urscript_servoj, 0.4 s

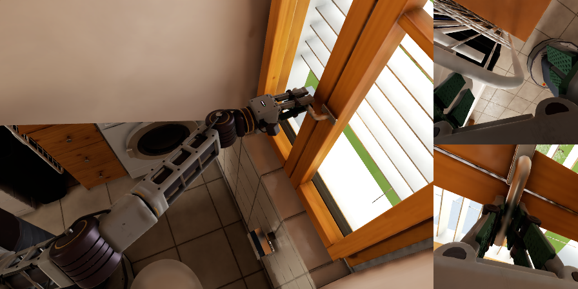R joints -34 132 9 64 30 -32 11, 752 -793 1467, 72 -70 -1, -9 -8 -99, 15. L joints 77 73 -70 100 88 -98 26, 544 440 1138, 0 0 -100, 0 -100 0, 112. Torso joints 459. Camera 211 -797 2160, 42 20 -88, 40 -92 -2
servoj([-0.5937, 2.3053, 0.1512, 1.1096, 0.5217, -0.5503, 0.1972]) # right
rq_move(221) # right
servoj([1.3406, 1.2786, -1.2139, 1.7470, 1.5291, -1.7143, 0.4542]) # left
rq_move(0) # left
set_torso([0.459])

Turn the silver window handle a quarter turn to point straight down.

servoj([-0.6001, 2.3268, 0.0733, 1.1251, 0.4701, -0.5394, 0.0132]) # right
rq_move(255) # right
servoj([1.3422, 1.2771, -1.2132, 1.7469, 1.5292, -1.7168, 0.4555]) # left
